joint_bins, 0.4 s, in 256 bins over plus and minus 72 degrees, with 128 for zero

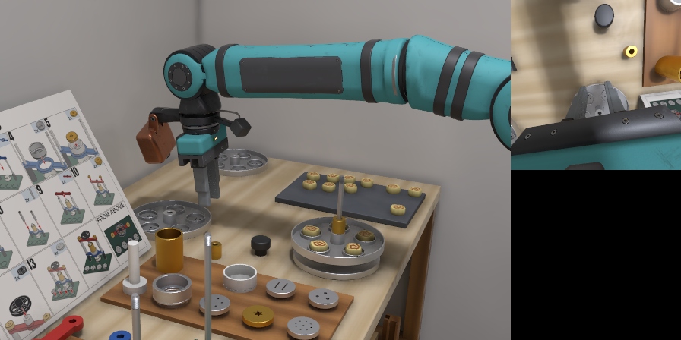R joints 28 20 77 -1 89 -10, 744 -362 74, -11 3 -99, 30 95 0, 32. Camera 623 743 536, 3 -94 -35, -100 -4 2

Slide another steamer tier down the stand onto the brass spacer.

128 137 118 130 121 142 74
